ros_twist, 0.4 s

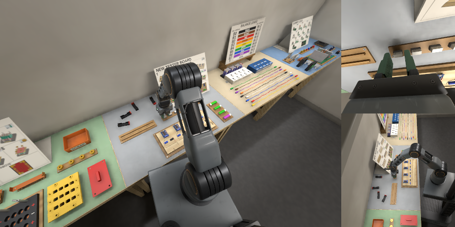R 521 11 44, 0 0 -100, 21 -98 0, 31. Base. Head -19 53. Camera 11 142 746, 57 -20 -80, -32 -95 0

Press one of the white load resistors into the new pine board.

twist: {linear: {x: -0.002, y: 0.001, z: -0.013}, angular: {x: 0.00, y: 0.00, z: 0.00}}
gripper: {position: 0.031}
cmd_vel: {linear: {x: 0.000, y: 0.000}, angular: {z: 0.000}}
head: {pan: 0.00, tilt: 0.00}
